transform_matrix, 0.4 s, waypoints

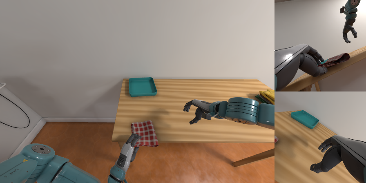R 460 -269 93, 0 21 -98, 100 -1 0, 59, tips 15 10 125, 21 84 125, 4 84 125. L 360 -6 19, 71 -51 -49, -56 1 -83, 20, tips 16 -28 124, 21 -65 125, 4 -61 125. Base. Head 0 43. Camera 174 0 531, 73 0 -68, 0 -100 0
right matrix: 0.011 1.000 0.001 0.460 0.978 -0.011 0.206 -0.269 0.206 -0.001 -0.978 0.093; gripper: 0.059; thumb: 0.015 0.010 0.125; index: 0.021 0.084 0.125; middle: 0.004 0.084 0.125
left matrix: -0.426 -0.559 0.712 0.360 -0.861 0.010 -0.508 -0.006 0.277 -0.829 -0.485 0.019; gripper: 0.020; thumb: 0.016 -0.028 0.124; index: 0.021 -0.065 0.125; middle: 0.004 -0.061 0.125
base: 0.000 0.000 0.000
head: 0.001 0.752

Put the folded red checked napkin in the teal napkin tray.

left matrix: -0.426 -0.558 0.712 0.359 -0.861 0.010 -0.508 -0.006 0.276 -0.830 -0.485 0.016; gripper: 0.006; thumb: 0.015 -0.036 0.124; index: 0.021 -0.059 0.125; middle: 0.004 -0.053 0.125
